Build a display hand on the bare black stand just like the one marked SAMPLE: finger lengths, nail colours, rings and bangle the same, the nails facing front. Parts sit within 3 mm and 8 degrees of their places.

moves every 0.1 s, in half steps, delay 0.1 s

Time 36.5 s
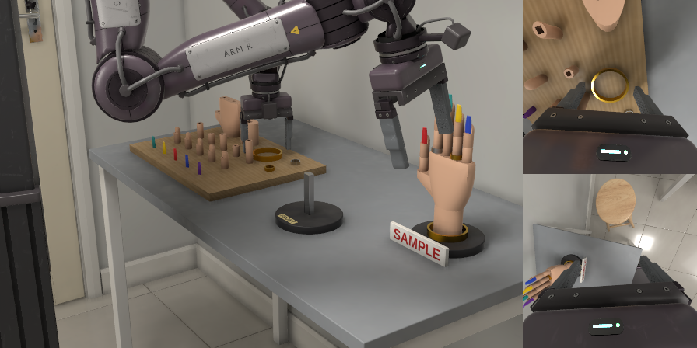C520 R552585505525597499435516425110e452560506 L497644685500600500598500521090e448517675

L499502498
hold
L497498499500500500460
L497498499500500500460
L499498498500500500460
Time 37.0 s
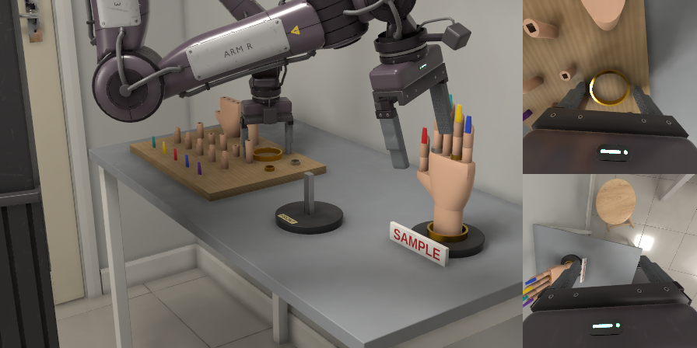C520 R552585505525597499435516425110e452560506 L497646685500600500598500521090e449519674

L499498498500500500460
L499498498500500500460
L496498497500500500490
L496498497500500500490
L497498499500500500490
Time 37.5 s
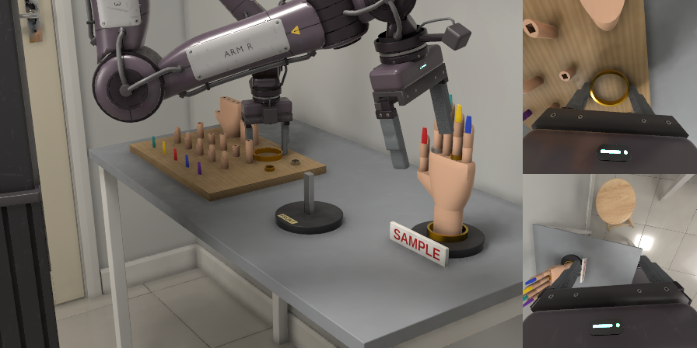C520 R552585505525597499435516425110e452560506 L497646685500600500598500521071e449519674

hold
L499498498
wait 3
L499476498
L499448498
L497422499
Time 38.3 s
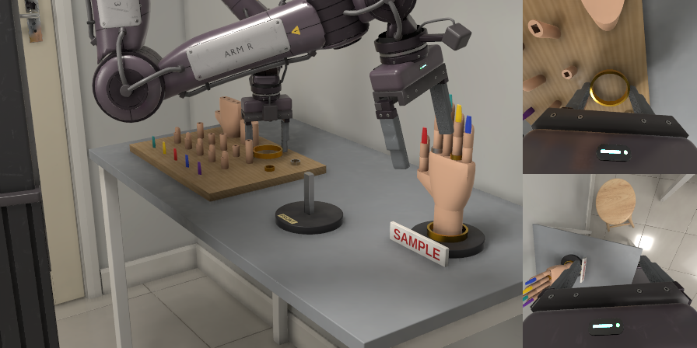C520 R552585506525597499435516425110e452560506 L497642685500600500598500521071e448517675

L497408495
L504408476
L507422452
L515446426e508476503
L521468407e527492491
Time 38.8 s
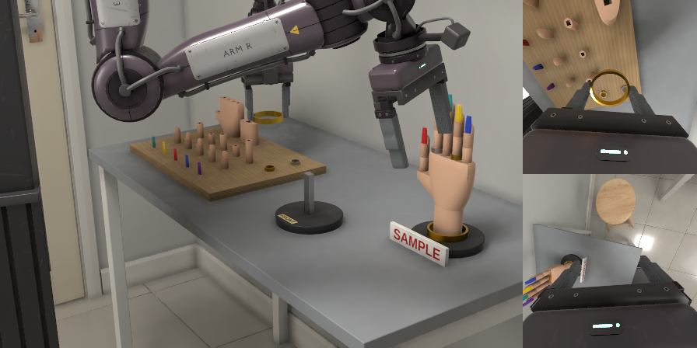C520 R551585506525597499435516425110e452560507 L499619675500600500598500522071e441503684

L521486398e534508483
L520494396e542512477
L521500398
L519504399
L518506397
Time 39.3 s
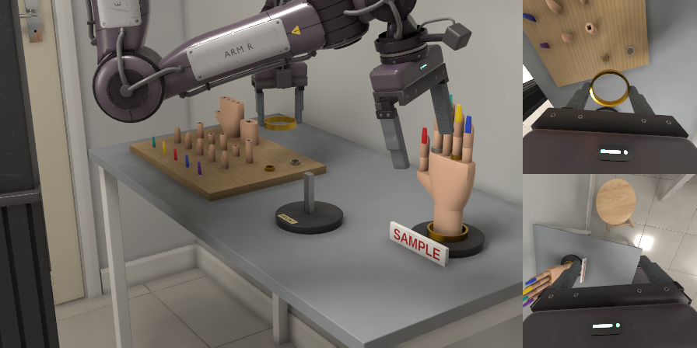C520 R552585505525597499435516425110e452560506 L505618650500600500598500522071e449505680

L521506398
L522506400
L519506399e551520446
L520506401e551516441
L520506401
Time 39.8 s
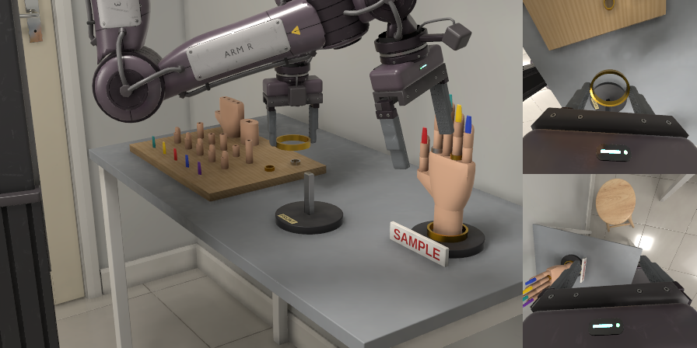C520 R552585505525597499435516425110e452560506 L511620619500600500598500521071e466513664

L520506405
L518506413
L511504437
L505502460
L502500481499500498500
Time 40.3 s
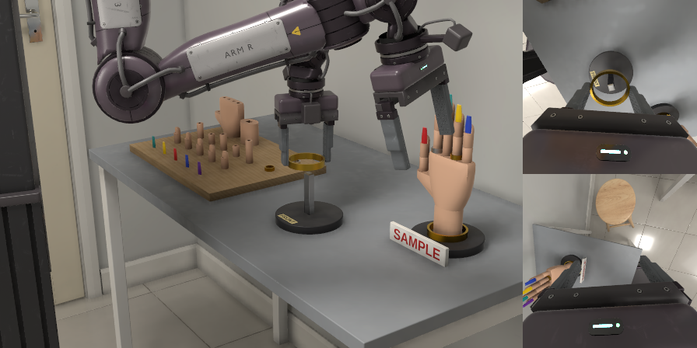C520 R552585505525597500435516425110e452560506 L516622600500600501598500521071e473517650

hold
hold
hold
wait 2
L497498504
L498498505
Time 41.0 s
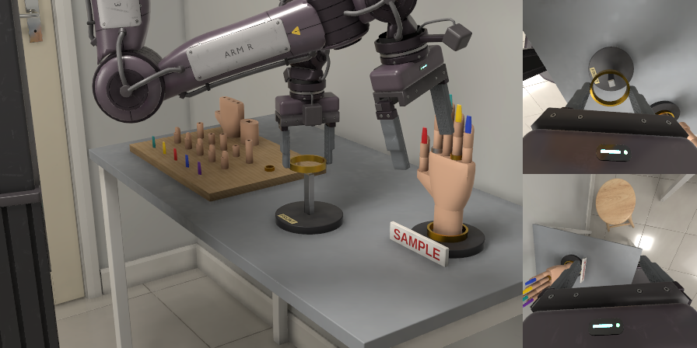C520 R552585505525597500435516425110e452560506 L516622598500600500598500521071e474518649

hold
hold
hold
L499518503
L502540504
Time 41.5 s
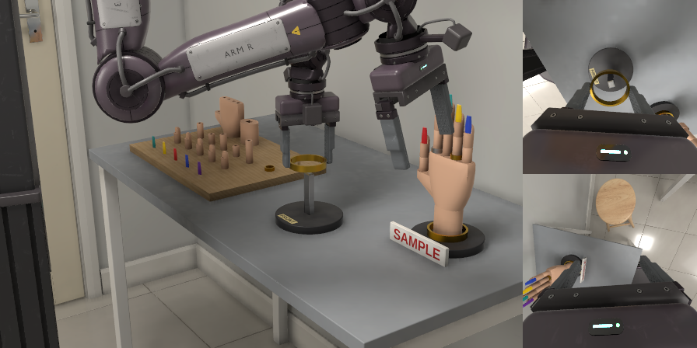C520 R552585505525597500435516425110e452560506 L516624599500600500598500522071e474518648

L501558502
L498568501
L498572501
L498568501
L497548499
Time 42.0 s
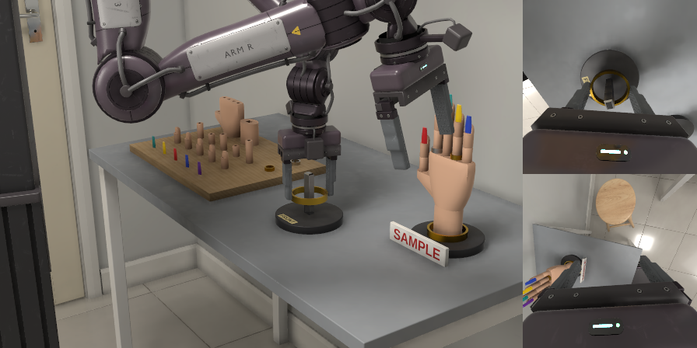C520 R552585505525597500435516425110e452560506 L517640599500600500598500521071e473525641

L498524501
L496510502
L496504502500500500513
hold
hold
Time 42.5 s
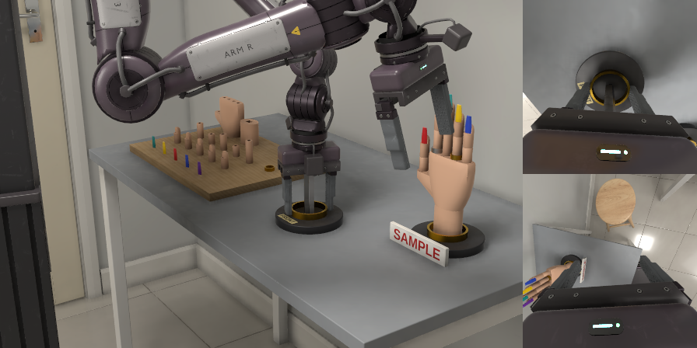C520 R552585505525597500435516425110e452560506 L517646599500600500598500521071e472529636

hold
hold
hold
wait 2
L496488511500500500474
L492478524500498500500e502482530
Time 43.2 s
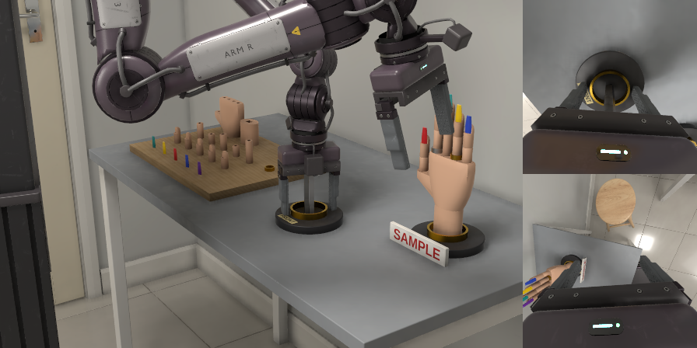C520 R552585505525597500435516425110e452560506 L516645600500600500598500521084e472529637

L484474554500494500500
L475478581500490500500
L474478596500486500500
L470478597500486500500
L471478599500486500500
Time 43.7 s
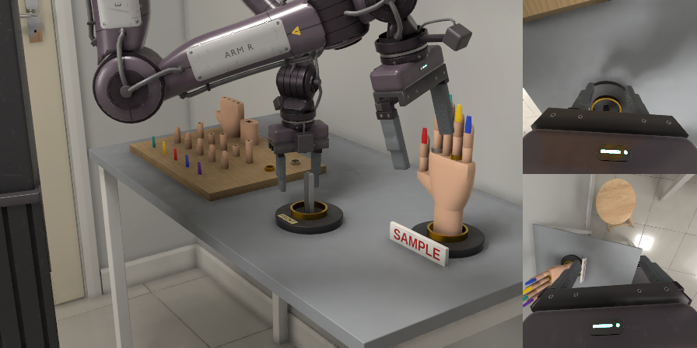C520 R552585505525597500435516425110e452560506 L512640618500600501595500530058e467524653

L473478598498486501500e462470563
L472478596498486501500e461468557
L472478596500486500500e459472552
L470478597500486500500e457474548
L472478596500486500500
